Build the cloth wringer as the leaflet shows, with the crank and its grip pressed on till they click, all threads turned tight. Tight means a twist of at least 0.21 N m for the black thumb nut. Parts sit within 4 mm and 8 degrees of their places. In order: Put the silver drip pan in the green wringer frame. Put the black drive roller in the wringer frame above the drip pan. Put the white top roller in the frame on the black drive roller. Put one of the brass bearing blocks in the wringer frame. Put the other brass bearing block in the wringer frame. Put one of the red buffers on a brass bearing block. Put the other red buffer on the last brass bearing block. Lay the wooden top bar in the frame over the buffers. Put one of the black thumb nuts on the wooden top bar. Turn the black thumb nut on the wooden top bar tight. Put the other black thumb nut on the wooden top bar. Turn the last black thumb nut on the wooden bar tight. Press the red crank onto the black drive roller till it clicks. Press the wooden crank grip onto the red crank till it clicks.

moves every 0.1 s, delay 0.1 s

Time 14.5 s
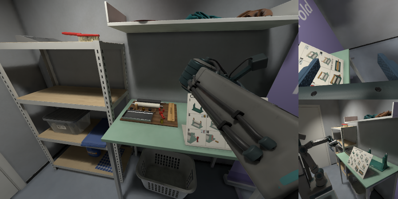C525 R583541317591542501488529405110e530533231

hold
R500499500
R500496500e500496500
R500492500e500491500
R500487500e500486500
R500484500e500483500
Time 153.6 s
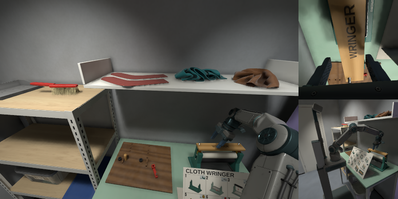C525 R602642384473596507496506400064e590558302

R437493511510507486500
R436494512512507487494
R436495512513507488500
R435495512512507490497
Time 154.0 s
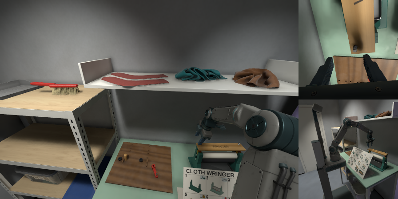C525 R576640389494597525488524404057e569543297

R434496513511506494500
R433498513510505498496
R433500512508504501500
R432503512505503504497
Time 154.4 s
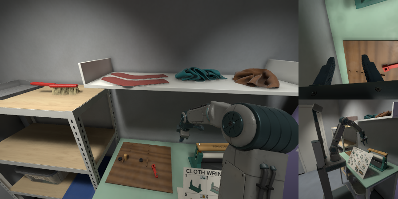C525 R547639394501592539482538409050e553539298

R433508513502503506500
R434515512501502506497
R436523511500502506500
R437529508498502506500
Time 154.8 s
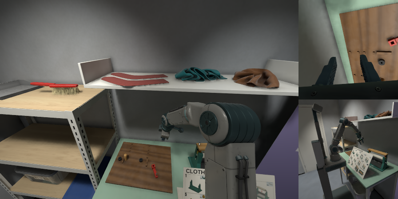C525 R519645400494591541476538411044e543543306

R439532505495501506500
R439532501492500505500
R439531498489501503500
R438530496488501501497
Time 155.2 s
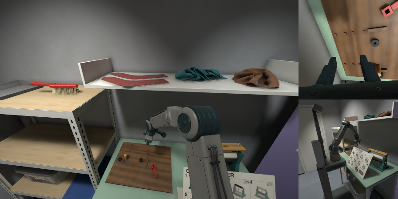C525 R493658401489595530472526408044e533553319

R438529495487500499500
R439528494487500498500
R439528494488500496500
R440527494489500494500
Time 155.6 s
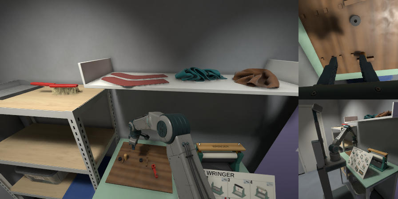C525 R466670399492599512472509404041e516570330

R443525494491500494500
R451523495493500495500
R464518497496500497500
R476514499498500498500
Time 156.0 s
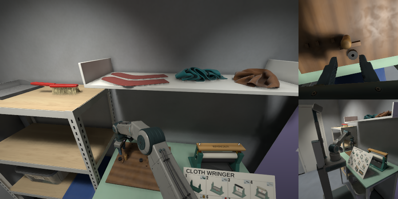C525 R446680397499600500473500404041e499590335

R489513500
R497513500
R501508500
hold
